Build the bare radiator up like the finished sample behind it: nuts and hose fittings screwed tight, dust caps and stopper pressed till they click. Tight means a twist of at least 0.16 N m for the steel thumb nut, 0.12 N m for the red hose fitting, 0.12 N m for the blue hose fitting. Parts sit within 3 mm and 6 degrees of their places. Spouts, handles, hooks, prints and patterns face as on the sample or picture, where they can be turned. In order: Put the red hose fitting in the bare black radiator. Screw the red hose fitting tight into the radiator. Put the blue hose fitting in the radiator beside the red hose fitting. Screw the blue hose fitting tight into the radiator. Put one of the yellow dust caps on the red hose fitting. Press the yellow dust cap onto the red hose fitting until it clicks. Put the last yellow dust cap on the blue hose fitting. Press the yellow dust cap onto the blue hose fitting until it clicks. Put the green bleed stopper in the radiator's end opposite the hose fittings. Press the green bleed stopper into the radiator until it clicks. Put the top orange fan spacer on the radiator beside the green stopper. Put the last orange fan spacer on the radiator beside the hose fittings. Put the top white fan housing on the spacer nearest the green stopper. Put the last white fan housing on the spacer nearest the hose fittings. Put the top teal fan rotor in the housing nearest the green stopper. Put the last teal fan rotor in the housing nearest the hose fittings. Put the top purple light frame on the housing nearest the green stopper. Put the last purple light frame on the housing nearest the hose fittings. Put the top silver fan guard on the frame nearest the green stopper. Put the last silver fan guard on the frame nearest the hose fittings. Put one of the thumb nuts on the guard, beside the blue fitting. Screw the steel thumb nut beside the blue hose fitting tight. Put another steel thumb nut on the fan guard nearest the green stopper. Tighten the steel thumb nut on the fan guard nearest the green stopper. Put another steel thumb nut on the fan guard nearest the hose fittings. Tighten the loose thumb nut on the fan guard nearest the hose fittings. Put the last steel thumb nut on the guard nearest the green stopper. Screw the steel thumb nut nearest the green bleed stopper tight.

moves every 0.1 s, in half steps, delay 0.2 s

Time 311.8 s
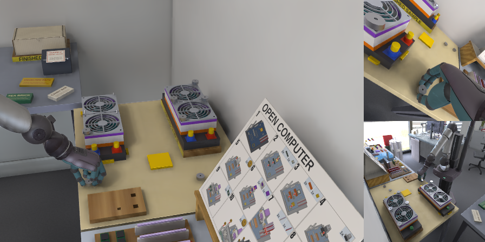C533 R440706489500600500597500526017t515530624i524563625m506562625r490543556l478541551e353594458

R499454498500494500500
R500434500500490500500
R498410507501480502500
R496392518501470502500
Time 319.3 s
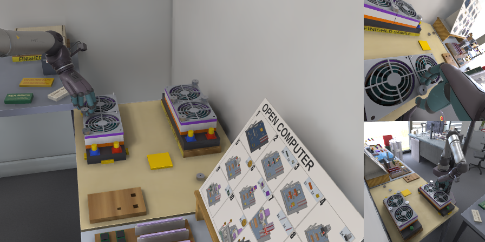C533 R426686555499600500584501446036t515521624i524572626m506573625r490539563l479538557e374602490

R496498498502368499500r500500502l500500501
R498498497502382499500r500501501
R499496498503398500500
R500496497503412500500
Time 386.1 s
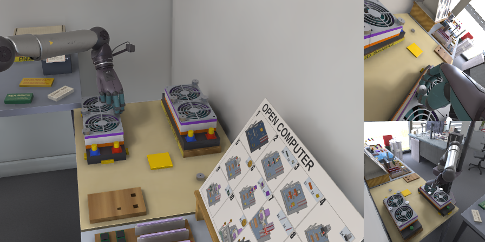C533 R452686557500600501534501406017t514530624i523562625m506562624r490543556l478541551e382621516

hold
hold
hold
R499498498t502507498i500497499m500498499
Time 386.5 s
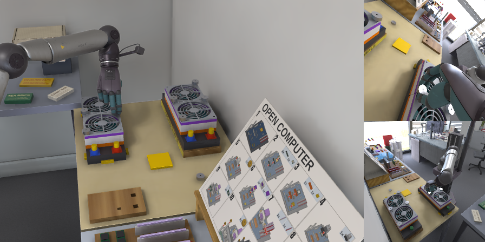C533 R452686557500600501511501401017t515530624i523563625m506563624r490543556l478541551e387627519

R499498498498494501500t500502500i500499500m500499500
R499498498498478501500t500498500i500502500m500502500
R499498498498456501500t500496500i500504500m500504500
R499498498500420500500t501493500i500507500m500507500r500500501l500500501
R496498498500390500500t501492499i500507500m500508500r500499502l500500503
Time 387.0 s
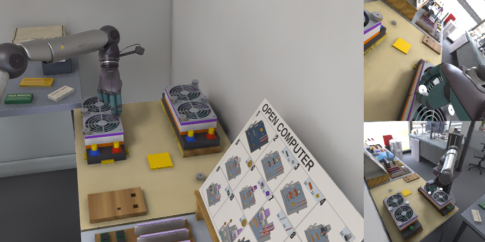C533 R452686557500600500514500401019t514529625i524563625m506563625r490543556l478541551e386626519

R496496498500368500500t501495500r500498506l500499503
R496496498499360498500t500498500i500503500r500499504l501498505
R496498498499356498500r500497504
R494498499500356497500r500498503l500500503
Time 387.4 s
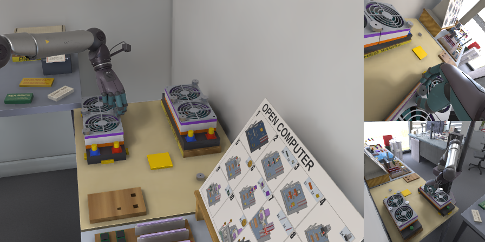C533 R453686557499600501561501421035t515521624i524571625m506572625r490542559l478541553e378615511

R494498499502358499500m500500501r500499503l500500502
R496496498502362499500r500500502l500500502
R497496500502372499500
R499496498500384497500r500501502
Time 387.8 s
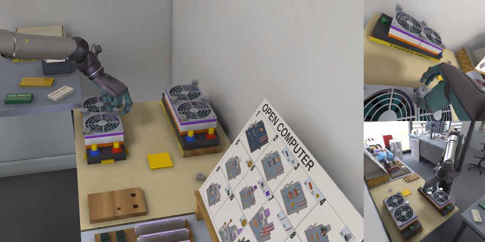C533 R452686557499600500599501489036t515521624i524572625m506573625r490539564l478540558e372603493

R500496497500394497500
R500496497502400499500
R502496496502402499500
R502494499503398500500
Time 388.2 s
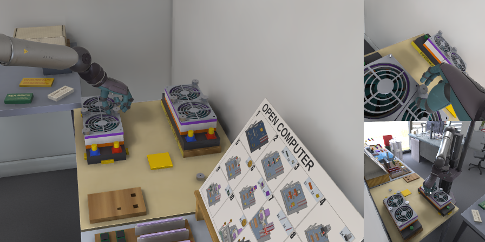C533 R452686557499600499584502555036t515521624i524572625m506573626r490540566l478540559e377599479

R502494499503388500500
R502494499504374502500e631554440
R497494500504364502500
R493494501505358503500
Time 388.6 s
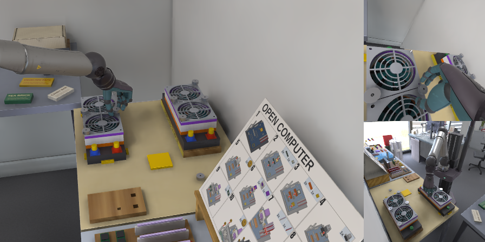C533 R452687557500600498548502588037t515521624i523573625m506573626r490540566l478540559e390601470

R487494500504354505500i503495500
R483498498501352504500i504494500
R478504494499350506500i506494500
R477512490494352505500i508495500
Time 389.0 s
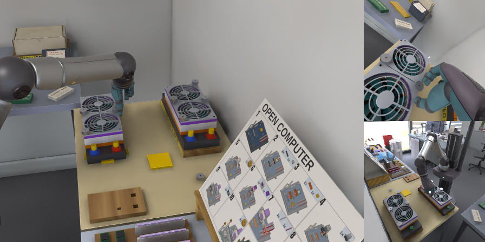C533 R455685557503600500469501595038t516521624i518576625m506572626r490540566l478540559e411613465

R479518486492370506500
R498504494497400502500i502502500
R500504497497436502500i499503500
R499500496
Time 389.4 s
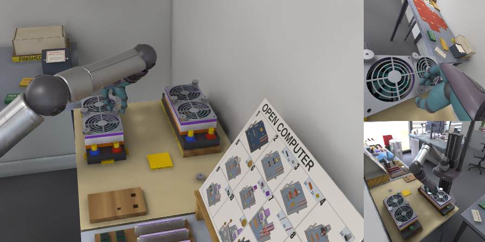C533 R452685558501600501410501544035t515521624i525569625m506572626r490540566l478540559e425630478

hold
hold
hold
hold
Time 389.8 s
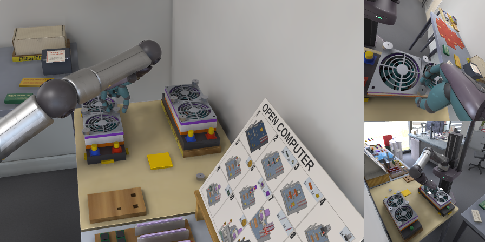C533 R452686557500600500402500518036t515521624i524572625m506572626r490540566l478540559e426637486

hold
Rt500506500i500495500m500493500
R499500498500502500500t500512500i500489500m500487500
R499500498500506500500t500512500i500489500m500487500
R499498498500512500500t500510500i500490500m500494499
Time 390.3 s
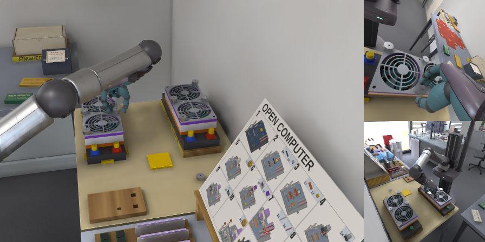C533 R452686557500600500401500517030t515524624i524569625m506569626r490540566l478540559e426637487

R498498497500530500500t500501499i500499500
R500498497500554500500t501506498i499499499m500496498r500500499
R499498496502586499500t502511496i499497498m500494498r500500497l501500498
R500498497502612499500t502514496i499495498m500493497
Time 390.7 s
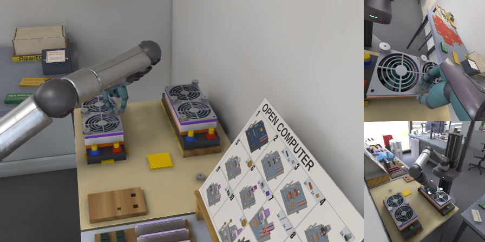C533 R452686557500600499404500527019t514528625i524562626m506562626r490540566l478540559e426636485

R498498497502630499500r500500497l501500497
R498498497501638502500t501512497r500500497
R498496497503642500500m499494498l500500498
R498498497502642499500t502512497r500500497l500500498
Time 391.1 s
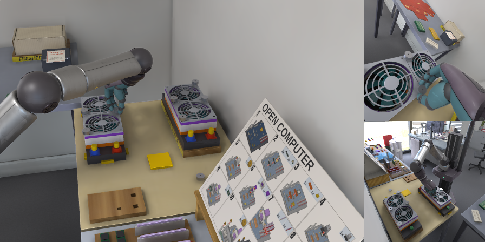C533 R452686557501600499437501577017t515530624i524562625m507561625r490540563l479540556e421624471

R498498497502640499500
R498498497502636499500r500500497l500501498
R498498497502624499500
R498498497502612499500r500501498l500501498
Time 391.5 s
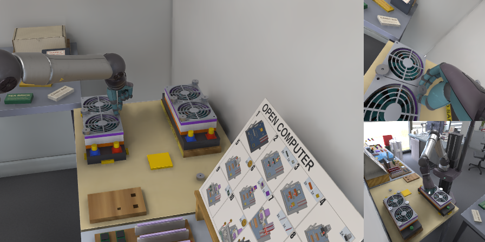C533 R452686557499600499511502599017t514530624i524562625m506561625r490540560l479540554e403607465

R498496497502602499500
R496496498500600497500
R497496500500600497500i499494499r499501499l500501499
R497496500500602497500
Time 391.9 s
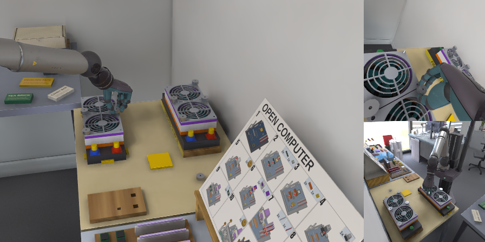C533 R452686557498600499568501573017t515530624i524563625m506561626r491541558l479541552e384600473

R497496500500610497500
R497496500498620497500i499494498r500501499
R500496500498630497500
R500496500498636497500
